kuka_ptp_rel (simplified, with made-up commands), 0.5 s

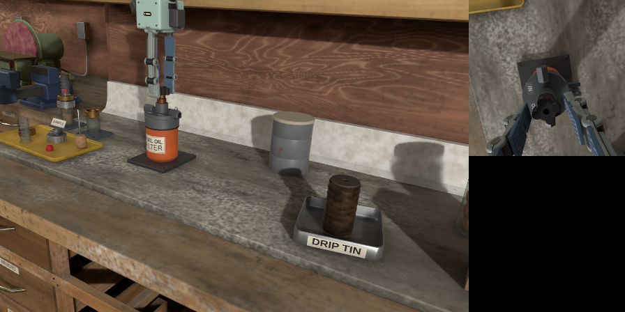R joints -20 50 28 61 -22 74 -77, 559 349 182, 0 0 -100, 85 53 0, 48. Torso joints 410. Base. Camera 197 -452 342, 55 76 -35, 82 -57 6

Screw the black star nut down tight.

PTP_REL {A1 4.08, A2 1.99, A3 9.11, A4 0.13, A5 -7.48, A6 1.63, A7 -47.18}
